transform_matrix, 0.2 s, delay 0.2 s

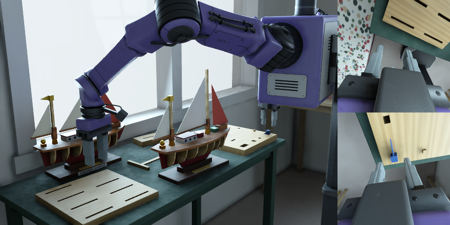R 333 -554 87, 0 0 -100, 99 -16 0, 43. L 477 481 212, 0 0 -100, 4 -100 0, 45. Base. Camera -268 1235 598, 53 -81 -24, -84 -55 -2
right matrix: 0.158 0.987 -0.002 0.333 0.987 -0.158 0.003 -0.554 0.003 -0.003 -1.000 0.087; gripper: 0.043
left matrix: 0.999 0.043 0.001 0.477 0.043 -0.999 -0.002 0.481 0.001 0.002 -1.000 0.212; gripper: 0.045
base: 0.000 0.000 0.000

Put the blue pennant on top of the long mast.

right matrix: 0.149 0.989 -0.001 0.334 0.989 -0.149 0.003 -0.553 0.003 -0.002 -1.000 0.059
